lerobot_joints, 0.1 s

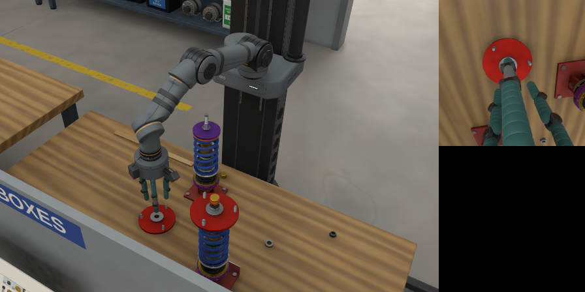R joints -42 52 68 57 -17 64 27, 658 21 95, -1 0 -100, -81 -59 0, 57. Torso joints 767. Base. Camera 1411 663 1159, -67 -37 -65, -50 87 2
{"j1.pos": -41.7, "j2.pos": 51.7, "j3.pos": 68.2, "j4.pos": 57.3, "j5.pos": -17.3, "j6.pos": 64.4, "j7.pos": 26.6, "grip.pos": 44, "t1.pos": 766.7, "forward.pos": 0.0, "left.pos": 0.0, "turn_left.pos": 0.0}

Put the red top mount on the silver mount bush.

{"j1.pos": -41.5, "j2.pos": 51.5, "j3.pos": 69.8, "j4.pos": 56.5, "j5.pos": -16.5, "j6.pos": 62.7, "j7.pos": 27.0, "grip.pos": 44, "t1.pos": 766.7, "forward.pos": 0.0, "left.pos": 0.0, "turn_left.pos": 0.0}
